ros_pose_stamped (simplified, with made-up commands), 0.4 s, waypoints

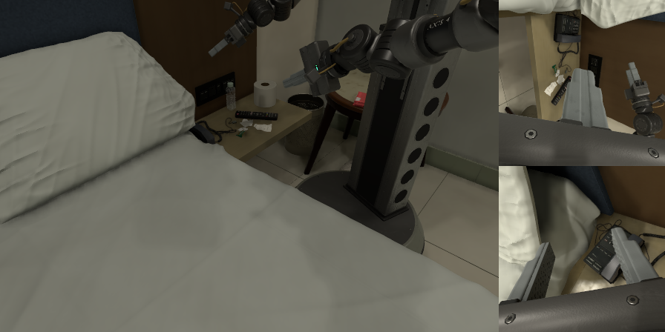R 346 -459 386, 75 -28 -60, -48 -85 -21, 60. L 350 26 453, 30 -77 -56, 2 -58 81, 0. Camera 807 685 797, -37 -71 -60, -88 47 -1
right_pose: {position: {x: 0.3460, y: -0.4587, z: 0.3856}, orientation: {x: 0.852, y: -0.272, z: 0.447, w: 0.019}}
right_gripper: {position: 0.0603}
left_pose: {position: {x: 0.3502, y: 0.0260, z: 0.4526}, orientation: {x: 0.880, y: 0.079, z: 0.128, w: 0.451}}
left_gripper: {position: 0.0000}

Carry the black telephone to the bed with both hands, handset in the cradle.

right_pose: {position: {x: 0.3642, y: -0.4584, z: 0.3639}, orientation: {x: 0.821, y: -0.401, z: 0.399, w: 0.078}}
left_pose: {position: {x: 0.3503, y: 0.0262, z: 0.4527}, orientation: {x: 0.880, y: 0.078, z: 0.128, w: 0.452}}
left_gripper: {position: 0.0003}
